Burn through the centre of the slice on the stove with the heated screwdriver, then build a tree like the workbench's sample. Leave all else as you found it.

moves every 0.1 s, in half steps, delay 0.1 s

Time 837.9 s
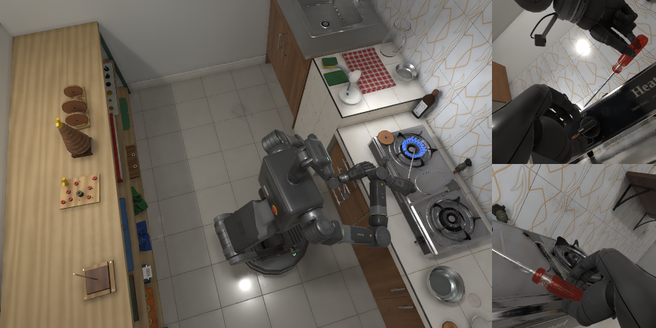C565 R708881397551586494580450466017t515530624i524563625m506563625r490543556l478541551e649860331 L679904432593526526475596493026t515474624i521433625m504433625r487432621l472430609e571889467

L515498506
L526496508
L533496510499498498500
L533498510
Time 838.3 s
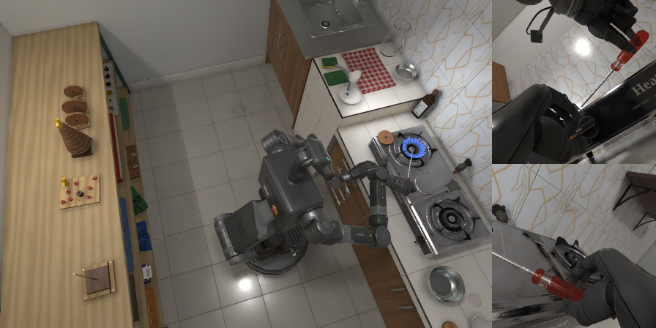C565 R708881397551586494580450466017t515530624i524562625m507563625r490543556l478541551e649860331 L684904434593526526475597493026t515474624i521433625m504433625r487432621l472430609e574888465

L528498508
L519496506
L508496504
hold
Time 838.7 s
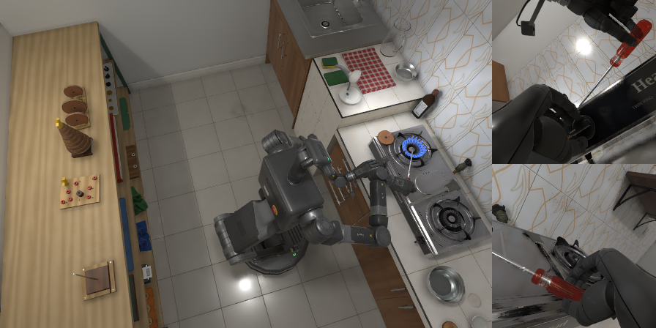C565 R708881397551586494580450466017t515530624i524562625m507563625r490543556l478541551e649860331 L688904435593526526476597493026t515474624i521433625m504433625r487432621l472430609e577887463

hold
Lt500494500i500504500m500505500r500505500l500505500
hold
Lt500494500m500505500r500505500l500506500
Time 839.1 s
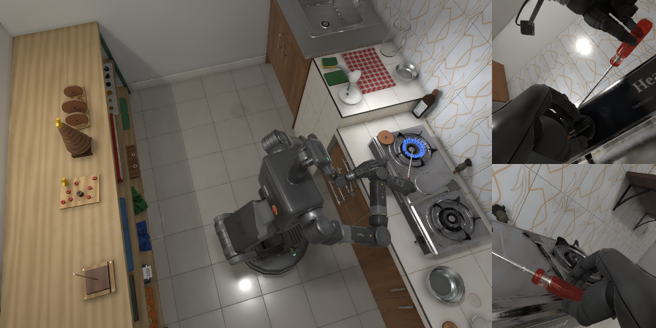C565 R708881397551586494580450466017t515530624i524562625m507563625r490543556l478541551e649860331 L688904435593526526476597492018t515470625i521436625m504436625r487436621l472434609e577887463

Lt500495500i500504500m500505500r500505500l501506500
Lt500496500i500504500m500505500r500505500l501506500
Lt500495500i500504500m500505500r500505500l500506500
Lt500495500i500504500m500501500r500505500l500505500
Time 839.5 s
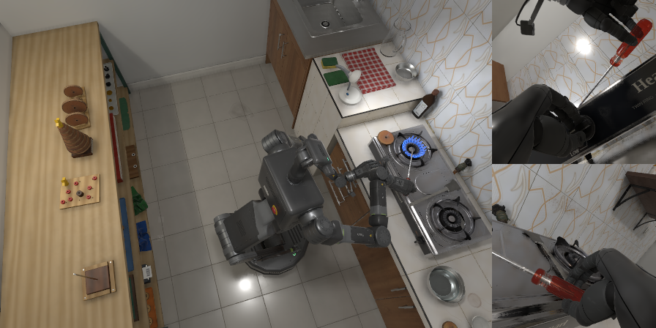C565 R708881397551586494580450466017t515530624i524562625m507563625r490543556l478541551e649860331 L688904435593526526476597492010t515465625i521440625m504441626r487441621l473440609e577887463

Lt500500499i500504500r500505500l500505500
Lt500493497i500503499m500503498l500502500
Rt504525490 Lt502479492i499509496m500507497
Lt504467485i499515493m500510496
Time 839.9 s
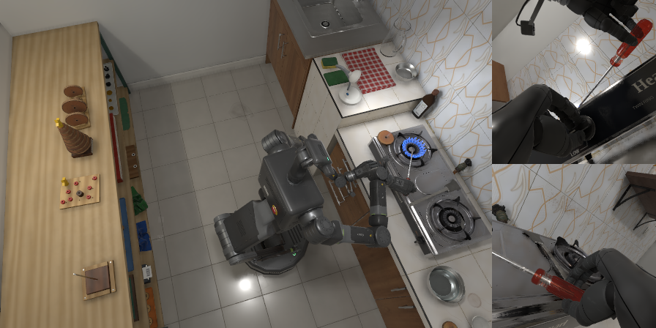C565 R708881397551586494580450466017t515530624i524562625m507563625r490543556l478541551e649860331 L688904435593526526476597492007t515464624i521441625m504441625r487446622l472445609e577887463

Lt504466482i499518492m501511495
Lt504467483m501512495
hold
hold
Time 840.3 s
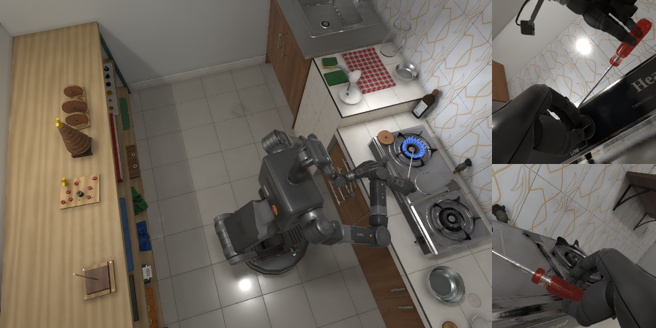C565 R708881397551586494580450466017t515530624i524563625m507563625r490543556l478541551e649860331 L688904435593526526476597493005t516461624i522441625m504441625r487446621l472445609e577887463

hold
hold
hold
L497496499504500501500
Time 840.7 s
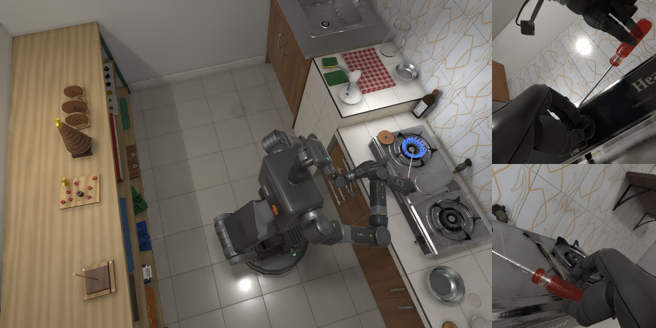C565 R708881397551586494580450466017t515530624i524563625m507563625r490543556l478541551e649860331 L688904435593525526476597493005t516461624i522442625m504441625r487446621l472445609e577887463

L499496498511500503500
L499498498521500506500
L499498498530500509500
L499498498535500512500
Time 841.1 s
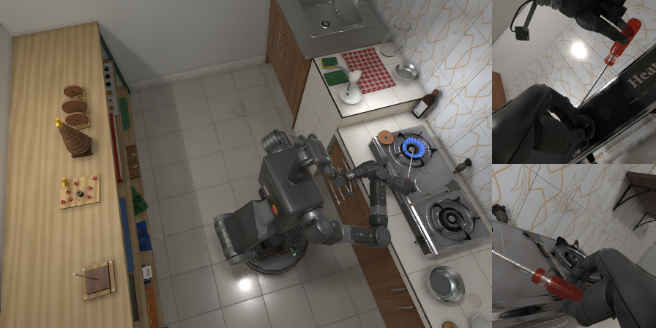C565 R708881397551586494580450466017t515530624i524563625m507563625r490543556l478541551e649860331 L688904435592525530473596503004t517461624i522441625m504442625r487446621l472445609e577887464

L499498496538500513500e504486524
L499498496538500513500
L501498496537500511500t500468483i498520491m500507496
L501500496537500511500
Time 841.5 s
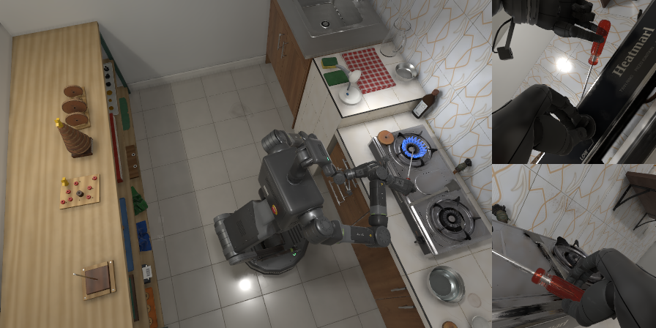C565 R708881398551586494580450466017t515530624i524563625m507563625r490543556l478541551e649860331 L688904436590524536465590528003t520461624i521440625m504446624r487446621l472445609e577884469

L501500496540502512500
L499500498538500513500t498468484i502522491m501505498
L499498498538500513500
L501498497537500511500t496469484i503524490m501503499
